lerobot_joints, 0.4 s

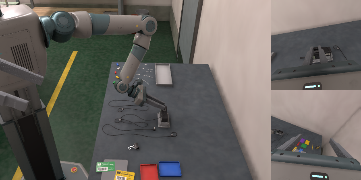R joints 77 32 -34 131 -107 85 22, 554 -31 642, 54 71 -45, 83 -51 20, 128. L joints 46 82 -122 123 -20 -89 -31, 319 647 95, 54 68 -49, 78 -62 -1, 22. Torso joints 907. Camera 1092 -117 1013, -64 48 -60, 59 81 1
{"right_j1.pos": 77.4, "right_j2.pos": 31.6, "right_j3.pos": -34.1, "right_j4.pos": 130.6, "right_j5.pos": -107.1, "right_j6.pos": 84.8, "right_j7.pos": 22.0, "right_grip.pos": 100, "left_j1.pos": 45.9, "left_j2.pos": 81.8, "left_j3.pos": -121.8, "left_j4.pos": 122.7, "left_j5.pos": -20.3, "left_j6.pos": -89.2, "left_j7.pos": -31.2, "left_grip.pos": 17, "t1.pos": 907.3}

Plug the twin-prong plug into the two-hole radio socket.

{"right_j1.pos": 77.5, "right_j2.pos": 31.5, "right_j3.pos": -34.2, "right_j4.pos": 130.3, "right_j5.pos": -107.3, "right_j6.pos": 84.8, "right_j7.pos": 22.0, "right_grip.pos": 100, "left_j1.pos": 45.5, "left_j2.pos": 81.0, "left_j3.pos": -121.7, "left_j4.pos": 121.4, "left_j5.pos": -19.9, "left_j6.pos": -87.9, "left_j7.pos": -30.4, "left_grip.pos": 0, "t1.pos": 907.0}
